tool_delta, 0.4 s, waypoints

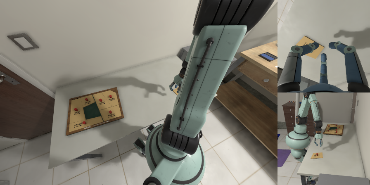R 286 587 420, -1 100 1, -61 -1 79, 33, tips 0 -25 147, 21 12 146, -21 12 146. Base. Camera 680, 0 83 55, 100 0 0

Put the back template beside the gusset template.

R414463525501499494500i500500500m500500500
